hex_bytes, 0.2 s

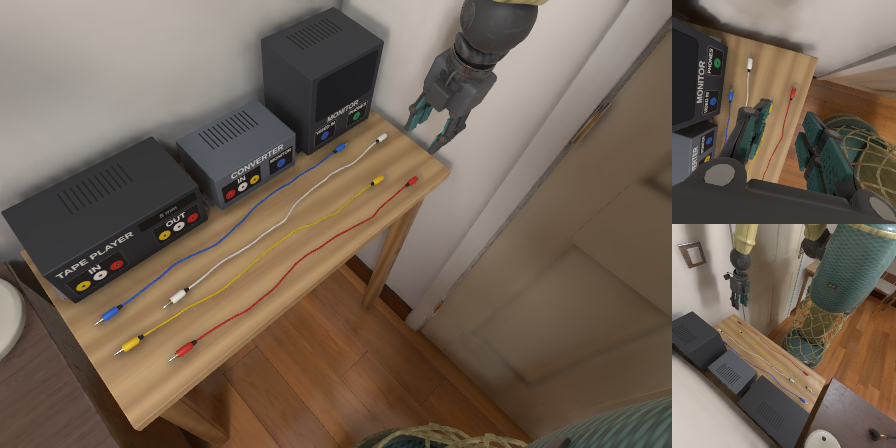R 209 498 519, -6 99 15, 67 15 -73, 44. Camera 679, 8 84 54, 100 -9 0

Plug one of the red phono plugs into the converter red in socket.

7F88208DE8008008009AE
